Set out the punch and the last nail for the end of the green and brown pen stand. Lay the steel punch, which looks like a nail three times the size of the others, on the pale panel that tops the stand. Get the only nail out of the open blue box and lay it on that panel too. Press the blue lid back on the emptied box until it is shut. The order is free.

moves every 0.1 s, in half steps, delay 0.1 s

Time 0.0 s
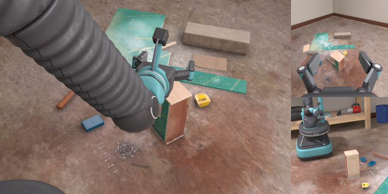C546 R519612386531529591595497468096e455515303

hold
R500506500
R500520500e501518502
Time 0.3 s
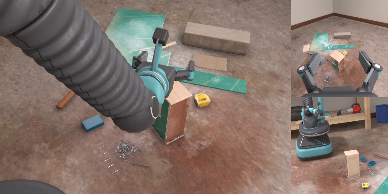C546 R519612386531529591595497468096e455515303

R500536500e500536500
R500546500e501546502
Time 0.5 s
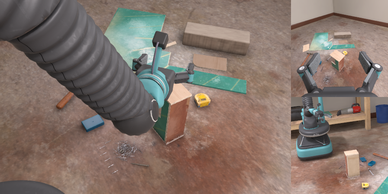C546 R519615386531529590595497468096e456517304

R500548500e505544504
R500544500e501542502
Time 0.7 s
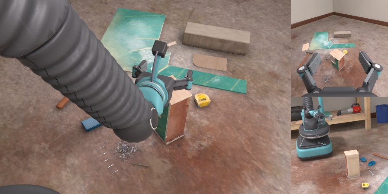C546 R519620386531529591595497468096e456522304

R500528500e490538492
R500510500
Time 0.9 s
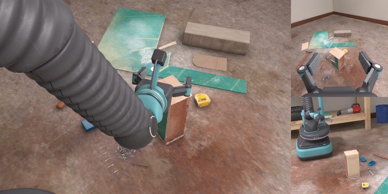C546 R519625386531529591595498468096e457526304

hold
hold
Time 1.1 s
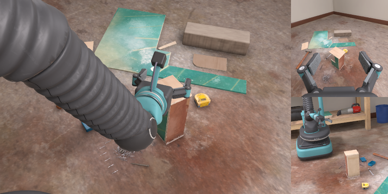C546 R519625386531529591595498468096e455529303

hold
hold
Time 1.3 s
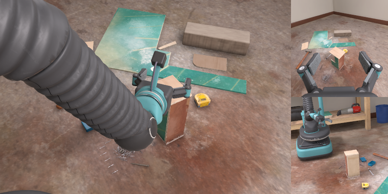C546 R519625386531529591595497468096e455529303

R491514511497494502500
R481532525495486503500
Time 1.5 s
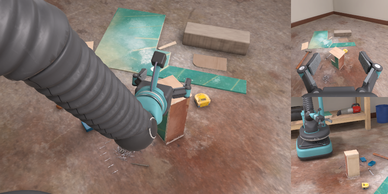C546 R518625386531529591595498469096e455529303

R466554542491474504500
R454570557486464504460
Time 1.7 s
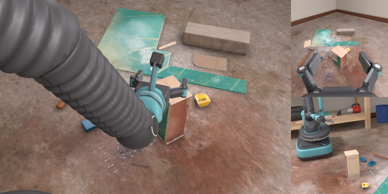C546 R516630390524532592597498475096e458529305

R444582567481452503460
R441588571479444502460
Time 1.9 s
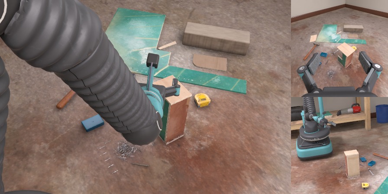C546 R511638397510538592599499489096e464532311

R440588569480440499460
R442584568482440495460
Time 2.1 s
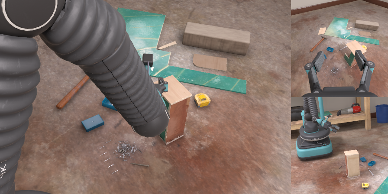C546 R504647404491544589599499510070e471536319

R449580563483440489460
R454578560484438487468
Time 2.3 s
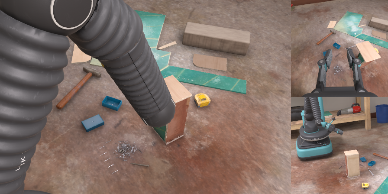C546 R498656411474550582595498532034e477541328

R458574559486438486500
R462572559488440482500
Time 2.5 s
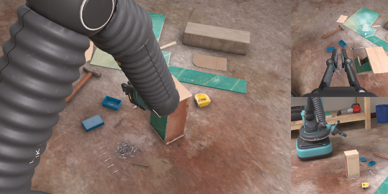C546 R493664418459557572585495552006e481547336

R467570558490442478500
R468568557491442475500
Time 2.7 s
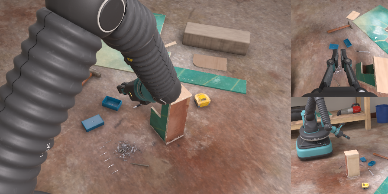C546 R490672424449563559571492570006e484554345

R471568558489444473500
R476568557491444472500
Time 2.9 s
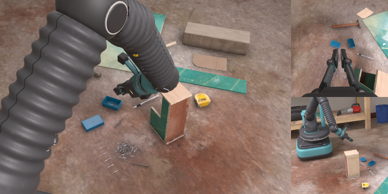C546 R486679430444569545554489584006e484561353

R478570561493444471500
R481570561493446468500
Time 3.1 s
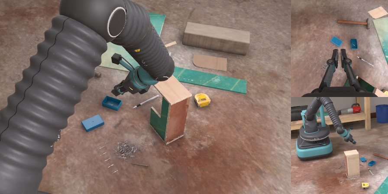C546 R484686436443576531534488593006e483568361

R482572563494448466500
R484572566495450465500
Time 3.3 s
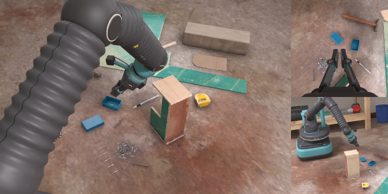C546 R482694443448583517513488598006e481576369

R486576572496450462500
R487580578497452459500
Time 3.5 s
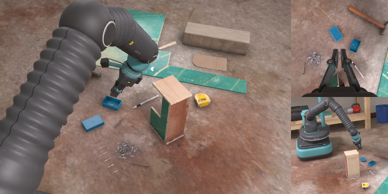C546 R480702450457590507493489599006e477585377

R488586583498454458500
R487588585503458457500
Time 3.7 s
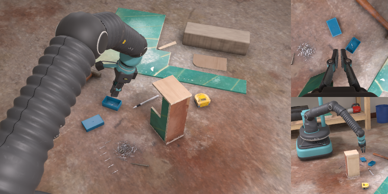C546 R479710459470595498474493596006e472596383

R488584583506466462500
R490574574509474467500
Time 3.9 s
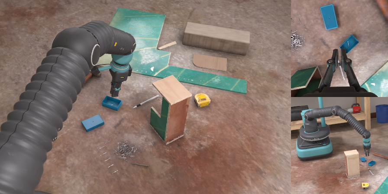C546 R478720468485599496459498591006e466609389

R493556555509482477500
R495534535507490486500
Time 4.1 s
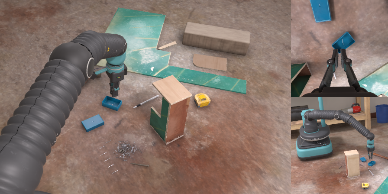C546 R477727475496600497451500587006e462622393

R498516518506496494500
hold
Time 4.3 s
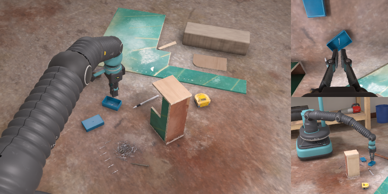C546 R476730478500600499449501586006e459629393

hold
hold
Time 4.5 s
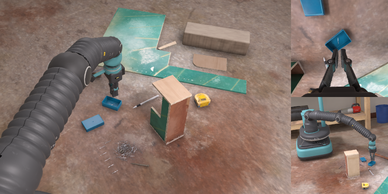C546 R477730478500600500448500586006e459629394

R491514489
R482530481
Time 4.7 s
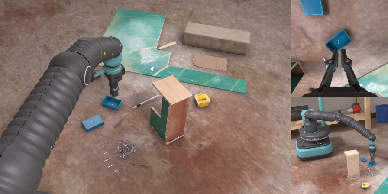C546 R477731478500600500449500586006e459629394

R484534484500498500500
R493530493500496500500
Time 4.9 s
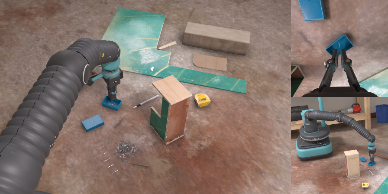C546 R474735476500600500448500586006e458628394

R496528498500496500500
R500528500
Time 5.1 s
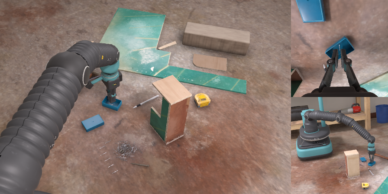C546 R474738475500600500447500585006e458629394

R504524502
R504522502
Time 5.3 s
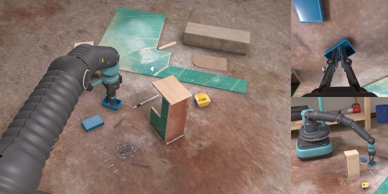C546 R474740475500600500447500585006e458632394

R503516501
R501510502
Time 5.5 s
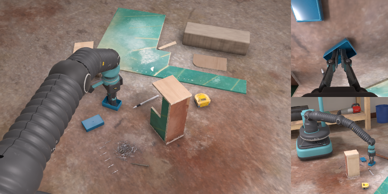C546 R474743476500600500447500585006e458636394

R500508500
R500508500500500500494
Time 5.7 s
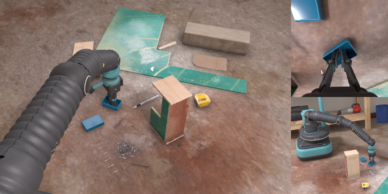C546 R474744476500600500447500585006e458637394

R500506500
R500508500
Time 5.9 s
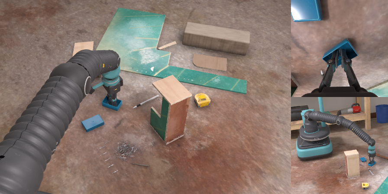C546 R474744476500600500447500585006e458638393

hold
R500510500
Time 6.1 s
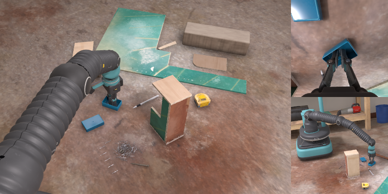C546 R475744476500600500447500585003e458638393

R499508498
hold
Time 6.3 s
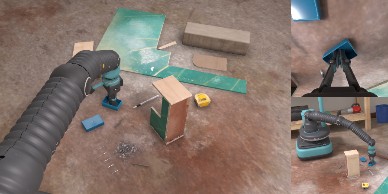C546 R474744476500600500447500585001e458639393

R501504497
R501498497
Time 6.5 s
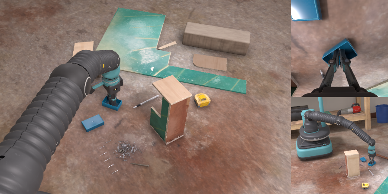C546 R474744476500600500447500585001e458638393

R501494497
R500486500
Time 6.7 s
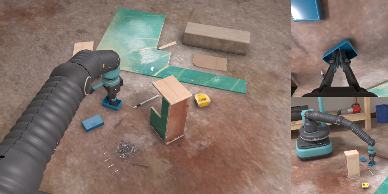C546 R475744476500600500447500585001e458638393

R500468500
R500452500
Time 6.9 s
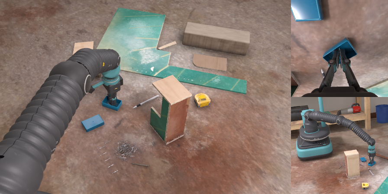C546 R475742476500600500447500585001e458637394

R500446500
R499452498
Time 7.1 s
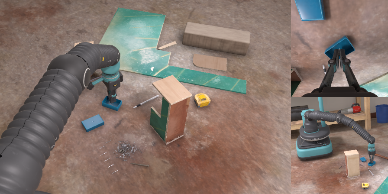C546 R475736476500600500447500585001e458631394

R499470498
hold
